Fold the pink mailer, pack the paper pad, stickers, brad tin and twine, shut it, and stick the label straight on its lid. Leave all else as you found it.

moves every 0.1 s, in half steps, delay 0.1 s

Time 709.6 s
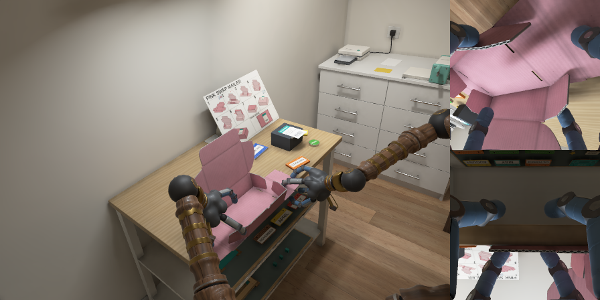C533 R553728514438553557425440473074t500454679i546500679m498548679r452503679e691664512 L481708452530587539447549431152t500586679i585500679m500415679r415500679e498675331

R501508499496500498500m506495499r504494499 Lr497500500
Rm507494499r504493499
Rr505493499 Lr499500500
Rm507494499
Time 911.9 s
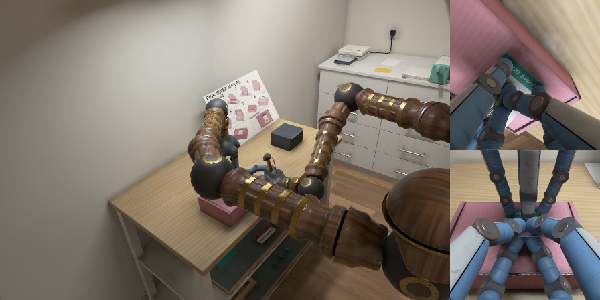C533 R503696491427529562561568541005t500488680i514501680m499513679r485501679e606637529 L486699506503600497423505564000t500475662i531494690m500469689r469496689e484622404

Ri503499499m501507500 Li502502500r499500501
Rt500496500m501507501r496499500 Li498502499
Rt500499500m502506501r499499500 Li503503500m501499500
Rr502499500 Lm501500500r503500499
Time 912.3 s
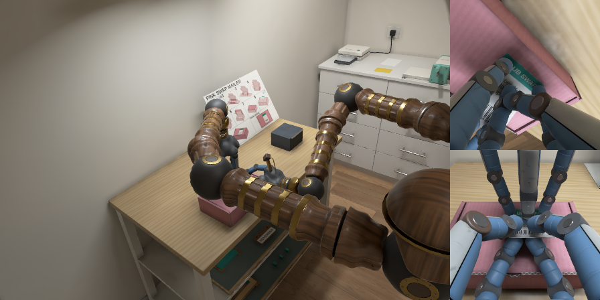C533 R503695491427529562561568541015t500482679i517500679m499517678r481500679e606637529 L485699506504600497423505564000t500475662i531494689m499468689r469496690e484622404

Rm501501500 Lt500499499r505500498
Rm500497500 Lt500499498i501502501m500499501
Rt500501500r502500500 Lt500499499i499502500m500499501r499500500
Rm500497500 Lt500498498i500502500m500501500r497500501
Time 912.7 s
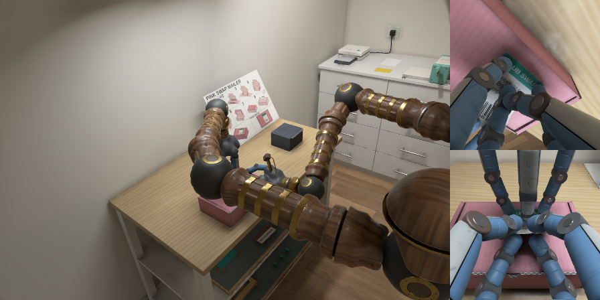C533 R503696491427529562561568541017t500482679i517500679m500520679r481500679e607637529 L486699506503600496423505564000t500475661i532495690m500468690r469497689e485622405

Rr503500500 Lt500498499i501502500m499500500
Rt500501499r503500499 Lt500498498r497499500
R499500501m500498499 Lt500499499i500502500r498499500
Lm500499499r497499500
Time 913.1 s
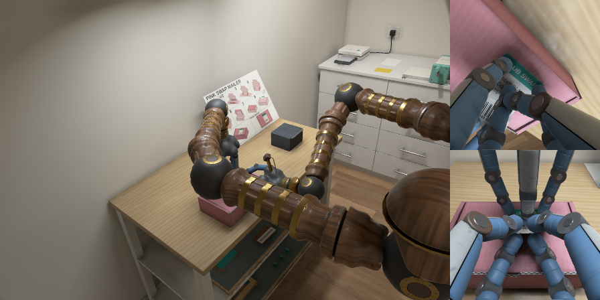C533 R503695491427529562561568541016t500483679i517500679m500518679r482500680e607637529 L486699506504600497423505564000t500475662i532495689m499468690r469497690e484622404

Rm500497500 Lr497499500
R497500500m500497500r503501499 Lt500499498i499502500
Lt500499499m500501500
R499502501m500498499r502501499 Lt500499499m500504499r497499501
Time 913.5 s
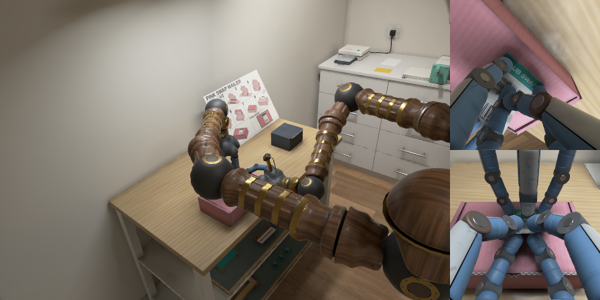C533 R503695491427529562561568541014t500483679i517500679m500517680r484499679e606637529 L486699506504600497423505564000t500475661i532495689m499467689r468497689e484622404

Lm500506499r497499501
Li500502501m500505499
Rm500501500r500502500 Lm500500499r500498500
hold
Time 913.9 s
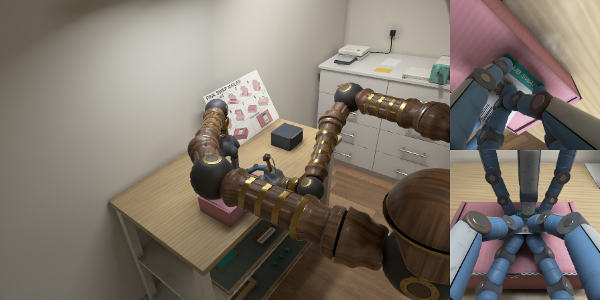C533 R502696491427529562561568541012t500483679i517500679m500515679r485499678e606637529 L486699506503600497423505564000t500475661i530495690m499469689r467497689e484622404

R503500497r499501500 Li505502501m500499499
R509498492m500501500 Lt500499499i502502500m500498500r500498501
R514498485r498499500 Li503502500m500497501
R515500484r499499501 Lt500498499m500499501r497498501
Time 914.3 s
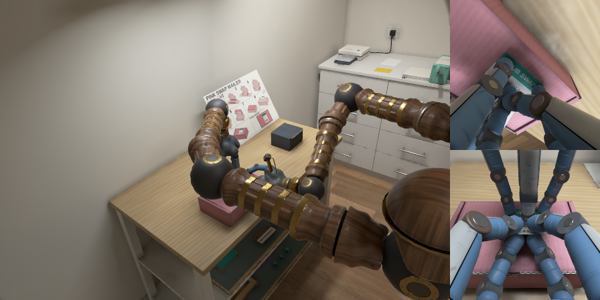C533 R504695490427529562561568541013t500483679i517500679m500517679r484501678e606637529 L486699506504600497423505564000t500474660i531495690m499467688r471497689e484622404

R517498482 Lt500497498m500503500
R522494480497500497500 Lt500497498r496498500
R533488486495500494500 Lt500499499i506502501m500501500r495498500
R549478507492502491500 Lm500502500
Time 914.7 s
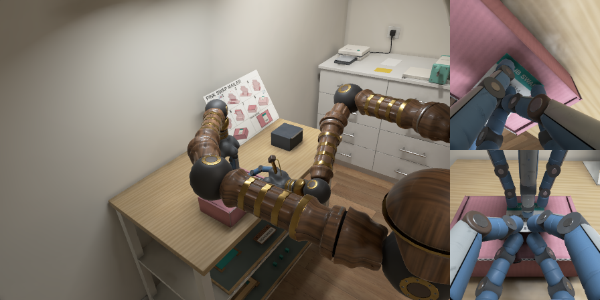C533 R508695486427531561562567540014t500483678i517500679m500517679r483500679e607637529 L486699506504600497423505564000t500472660i528495689m499467689r471497689e484622404

R559470530491502490500 Li507502501r494498500
R564468550491500490500 Lt500499500i507502500
R565474563493500490500t500495500i505500500m500505500r495500500 Lt500499500i508502500m500504499r493498500
R563476570495500491500t500489500i511500500m500511500r489500500 Lr493498500
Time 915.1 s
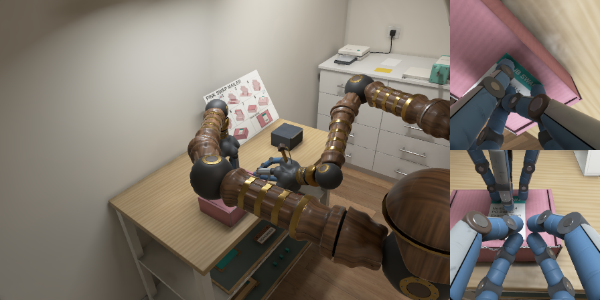C533 R521689494430540559567565535014t500483678i517500679m500517679r483500679e626627537 L486699506503600496423505564000t500473660i529495689m499466689r470496690e485622405

R560480573493500493500t500484500i516500500m500516500r484500500 Li508502499r493499499
R560482573493500493500t500482500i518500500m500519500r481500500e627456515 Li510502501
R560484573495500494500t500487500i514500500r485500500e628454508 Li512502501r490499499
R558486574495500494500 Li502502501r494499499
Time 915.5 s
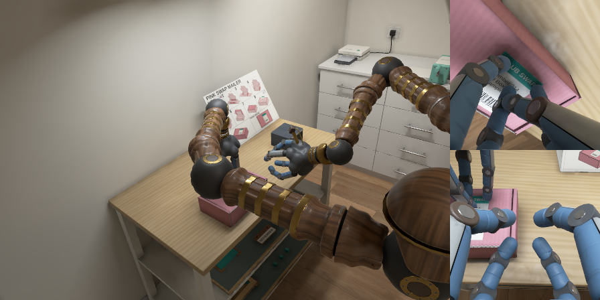C533 R535685510433547557571562532049t500465678i534500678m500534678r466500679e653616540 L486699506504600497423505564000t500473660i535495687m499467689r469496688e484622404

R548488559496500496500 Lt500500499i502502502r493500500
R523492528 Lt500500499r495500501
Rm500501500 Lt500501501i510501503
Li503501502r497499502
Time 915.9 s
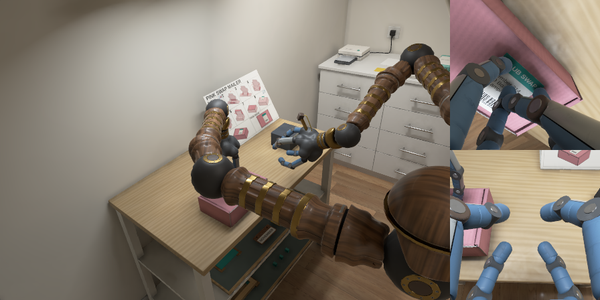C533 R543683520434550556572562531059t500460678i539500679m500539678r460500679e666610539 L486699506503600496423505564000t500473660i532495688m499467689r466496687e485622404

R499500499 Lt500499499
L502512496t500500499r497500502
L503494497i506501502r498500502
L509482492t500499499i505501502r498500502
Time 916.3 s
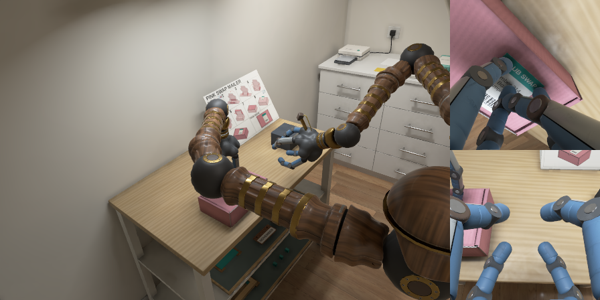C533 R543684520434550556572562531059t500460678i539500679m500540678r460500679e666610539 L486699506503600496423505564000t500474661i532495688m499467689r466496688e485622404

L520482480i501500501m500499500r504500500
L522496477i496499500m500499500r504501500
L512520486m500503499e499508499
L504528496m500503500
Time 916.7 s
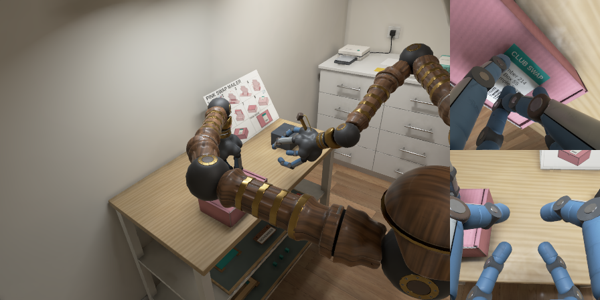C533 R543683520434550556572562531059t500460678i539500679m500540678r460500679e666610539 L489698503504600497423505564000t500473660i534495690m499466689r467496689e482621401

L501518499r501500500
L501510499t500498499m500504500
L500492497m500502500
L506484492t500499499
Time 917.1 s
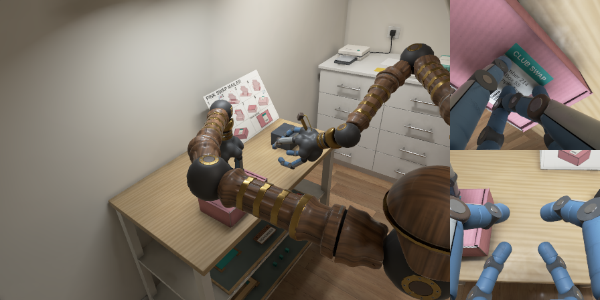C533 R543683520434550556572562531059t500460678i539500679m500540678r460500679e666610539 L489699503503600496423505564000t500473661i533495690m499466690r468497689e483621402

L518484481t500499500m500502500
L523498477m500502500
L512520486m500502499
L504528496t500498497m500503499
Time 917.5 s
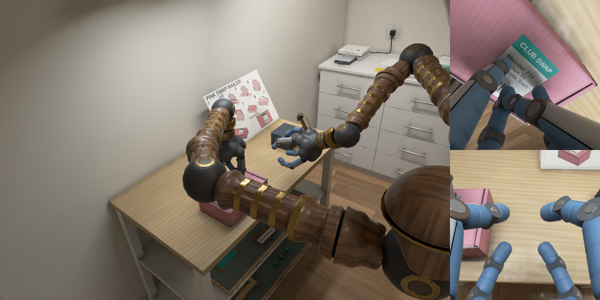C533 R543683520434550556572562531059t500460678i539500679m500540678r460500679e666610539 L493698500504600497423505564000t500473661i533495690m499464691r468497689e481622398

L500518500t500498498
L501508499m500501500e504502507
L500492497t500500499i500501500
L505482493t500499499i500501500
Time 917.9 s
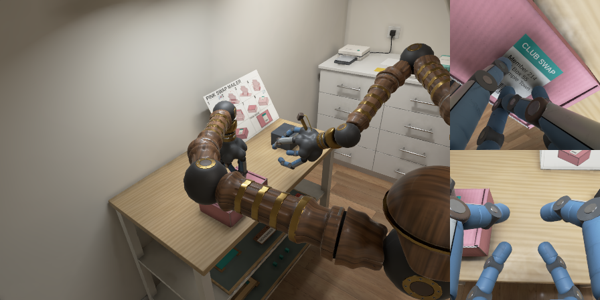C533 R543684520434550556572562531059t500460678i539500679m500540678r460500679e666610539 L493699501503600496423505564000t500472660i533494690m499464690r468496689e481621399

L515482484
L520498480t500495496
L512522487t500497497
L503528495t500499499i499500500m500503500
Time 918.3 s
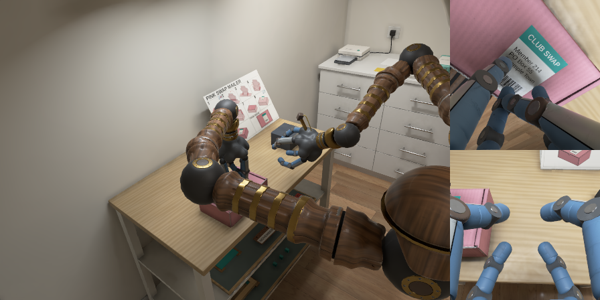C533 R543683520434550556572562531059t500460678i539500679m500540678r460500679e666610539 L495698498504600497423505564000t500471660i533495690m499463690r468496689e479621397

L501516499t500499499m500503499
L501508499t500499499i501500500m500504499
L500490497t500499499i500500499m500505499e501496501
L505480493m500502500e499486496
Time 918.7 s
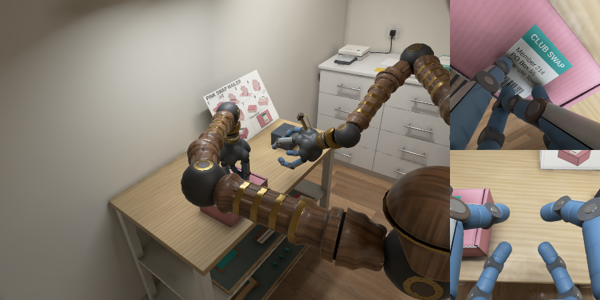C533 R543684520434550556572562531059t500460678i540500679m500540678r460500679e666610539 L495699498503600496423505564000t500472660i532495690m499464690r469496689e480621397

L515482484
L520500480t500499499m500504499
L512522487i500500501
L502528496
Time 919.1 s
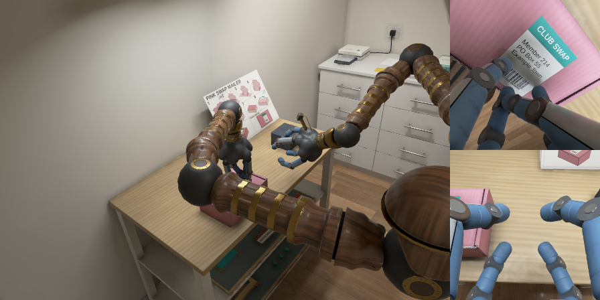C533 R543683520434550556572562531059t500460678i539500679m500540678r460500679e666610539 L498698496504600497423505564000t500473661i532495689m499464690r468496689e478620395

L500516500
L501506499i501501500
L500490497i500501499m500502499
L505480493t500500499
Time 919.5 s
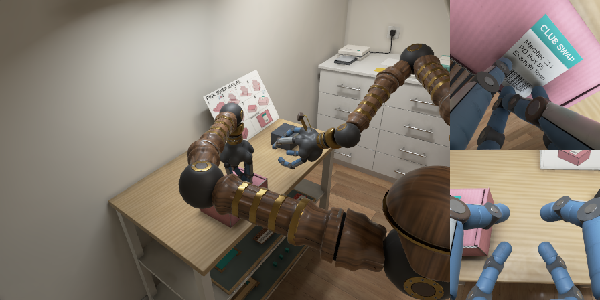C533 R543684520434550556572562531059t500460678i539500679m500540678r460500679e666610539 L498699496504600496423505564000t500473661i532494690m499465690r468496689e479621395

L514482485i501500500e497486494
L518498481t500501501e496498493
L511520488e499514499
L503528497m500506499
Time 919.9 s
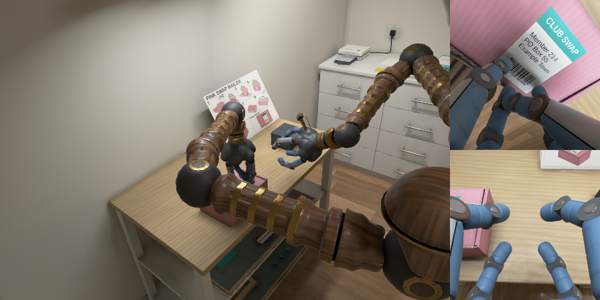C533 R543683520434550556572562531059t500460678i540500679m500540678r460500679e666610539 L501698493504600497423505564000t500473661i533495689m499465689r468496689e478620393

L499518499t500501501
Lt500499499m500502500
Lt500499499i499501500m500502500
hold
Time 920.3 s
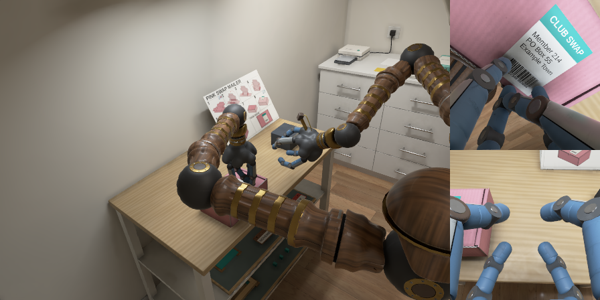C533 R543683520434550556572562531059t500460678i540500679m500540678r460500679e666610539 L501700493504600496423505564000t500474661i532494689m499465690r468496689e478620394

Lt500500501i499502500m500502500
Lt500499499
L500500497t500499499r499501500
L500474497t500497498
L494450487501498499500t500495496i499502500m500504499
L479440465501492501500t500496497i500499500e486464469
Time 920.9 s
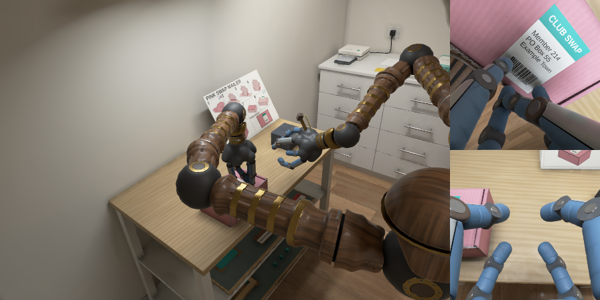C533 R543684520434550556572562531059t500460678i540500679m500540678r460500679e666610539 L500695493504600497423505564000t500473661i532496689m499464691r468497689e477618392

L463446444501484501500i500499500
L452458428501478501500t500498498m500503499
L445468420501476501500r501500500e470480422
L443468422501476501500e475476421
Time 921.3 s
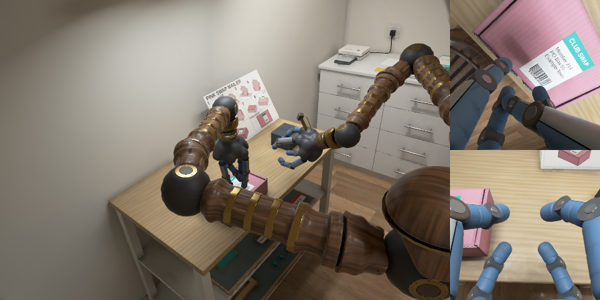C533 R543683520434550556572562531059t500460678i540500679m500540678r460500679e666610539 L491685479502600499414503552000t500472661i532495689m499464690r468497689e471611377

L445468420499476501500t500499498m500502499e479480422
L445470420499476501500m500501499e483484424
L445470420501476501500e486484421
L445468420501478501500m500506499e490482423
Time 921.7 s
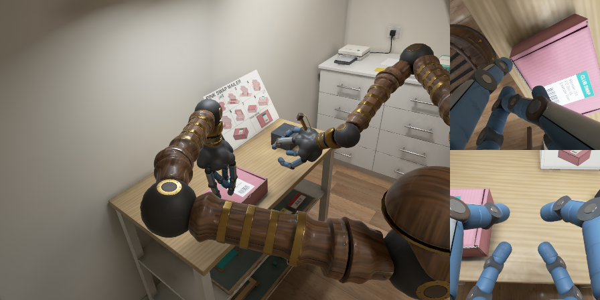C533 R543684520434550556572562531059t500460678i540500679m500540678r460500679e667610539 L478679462501600500406501535000t500472660i532495689m499465689r468497689e467606358

L444468419499478501500t500498499e494480427
L445470420499476501500e497484428
L457476437499480501500m500502500e499488442
L479486468499490501500t500499499m500502500
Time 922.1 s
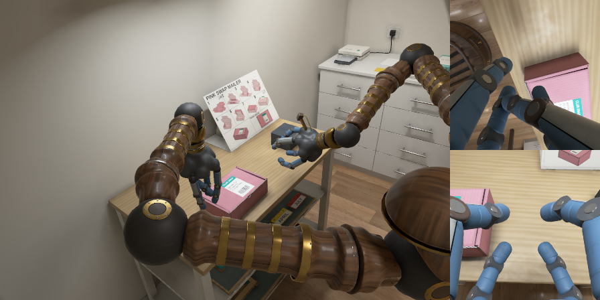C533 R543683520434550556572562531059t500460678i540500679m500540678r460500679e667610539 L467673446500600500402500519000t500472660i532495689m499465690r468497689e466602341

Lt500499498m500501500
L503500500
L501500499500500500500t500500499
hold
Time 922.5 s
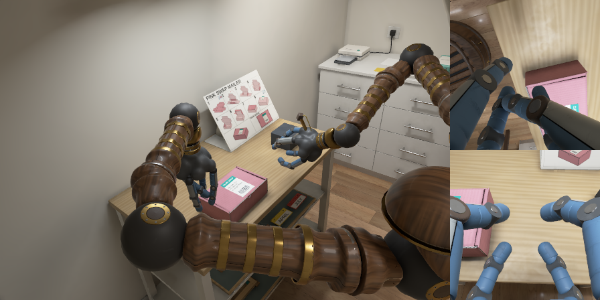C533 R543684520434550556573562531059t500460678i540500679m500540678r460500679e666610539 L466672445500600500402500518000t500473660i532495689m499464690r468497689e466602340

Lt500499499
L501498499
hold
Lm500503499
Lt500498499
Lm500503500
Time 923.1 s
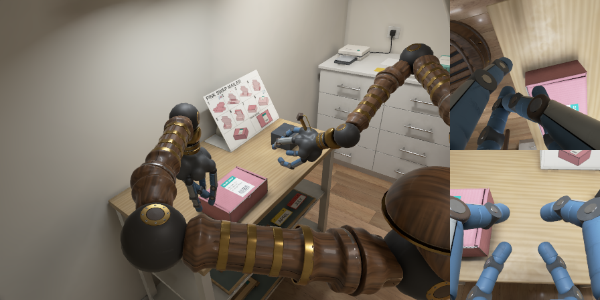C533 R543683520434550556573561531059t500460678i540500679m500540678r460500679e666610539 L466672445500600500402500518000t500473660i532495689m499465690r468497689e466602340

Lm500502500
Lm500502500
Lm500505499
Lt500499499m500504499
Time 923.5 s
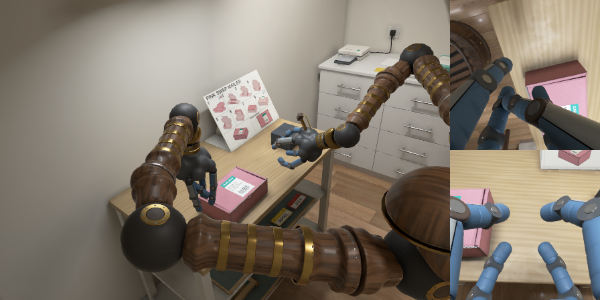C533 R543683520434550556572561531059t500460678i540500679m500540678r460500679e666610539 L466672445500600500402500518000t500473661i532495689m499464691r468497689e466602340

hold
hold
Lm500503499
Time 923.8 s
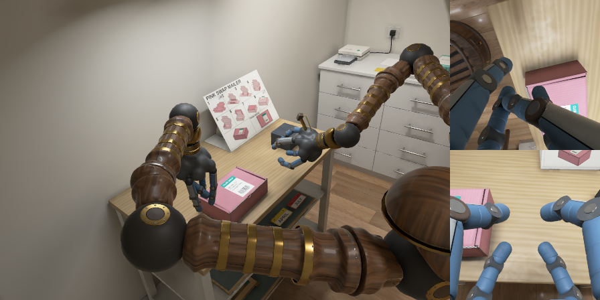C533 R543683520434550556573561531059t500460678i540500679m500540678r460500679e666610539 L466672445500600500402500518000t500473661i532495689m499464690r468497689e466602340

Lt500500499
hold
Lm500501499
Lt500498499m500501500
Lt500498499m500501500
Lm500499501
Lm500502500
hold
Lm500505499
Lm500505499
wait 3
Lm500503499
hold
Lt500499499
Lm500502499
done
